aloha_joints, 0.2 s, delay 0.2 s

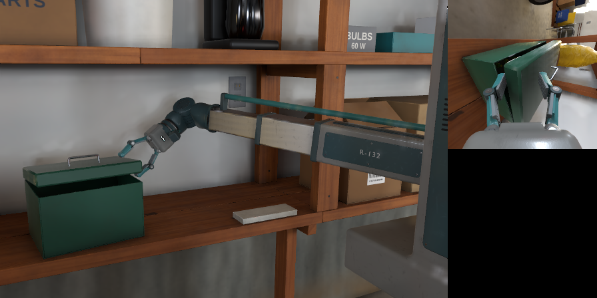R joints -30 95 141 141 53 -78 -158, 651 552 206, -18 80 -57, 1 58 81, 62. Torso joints 475. Base. Camera -508 813 485, 89 -42 -20, -43 -90 1
[-0.522, 1.654, 0.141, 0.141, 0.927, -1.369, -2.758, 0.65, 0.475, 0.000, 0.000, 0.000]

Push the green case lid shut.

[-0.511, 1.646, 0.132, 0.132, 0.910, -1.334, -2.829, 0.65, 0.475, 0.000, 0.000, 0.000]
